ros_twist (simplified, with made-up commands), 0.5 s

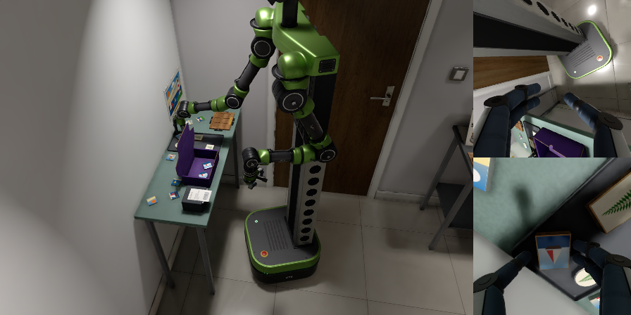R 581 -464 876, 7 8 -99, -57 82 3, 63, tips 0 -41 145, 12 40 146, -12 39 147. L 200 152 1022, -36 -49 -80, 54 59 -60, 36, tips 0 27 146, 12 -26 147, -12 -26 147. Base. Camera 438 1363 2364, -8 -72 -69, -99 16 -4

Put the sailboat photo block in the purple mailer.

right_twist: {linear: {x: 0.000, y: 0.001, z: -0.002}, angular: {x: 0.00, y: 0.00, z: 0.00}}
right_gripper: {position: 0.053}
right_thumb: {thumb_x: 0.000, thumb_y: 0.009, thumb_z: -0.002}
right_index: {index_x: 0.000, index_y: -0.010, index_z: 0.000}
right_middle: {middle_x: 0.000, middle_y: -0.010, middle_z: 0.000}
left_twist: {linear: {x: 0.000, y: 0.000, z: 0.000}, angular: {x: 0.00, y: 0.00, z: 0.00}}
left_gripper: {position: 0.036}
left_thumb: {thumb_x: 0.000, thumb_y: 0.000, thumb_z: 0.000}
left_index: {index_x: 0.000, index_y: 0.000, index_z: 0.000}
left_middle: {middle_x: 0.000, middle_y: 0.000, middle_z: 0.000}
cmd_vel: {linear: {x: 0.000, y: 0.000}, angular: {z: 0.000}}
